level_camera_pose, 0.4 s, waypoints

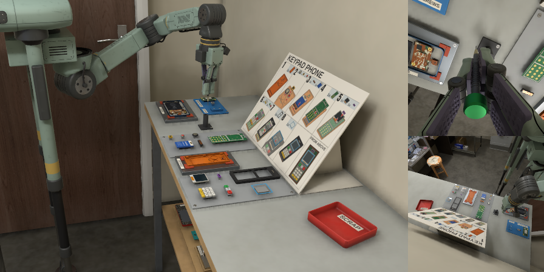R 24 440 1332, -3 100 -2, 64 1 -77, 6. Base. Camera 1420, 1 42 91, 100 -3 0
R506610583497600498564501423006 B500500500

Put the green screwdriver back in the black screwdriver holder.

R505612574493600496563501423000
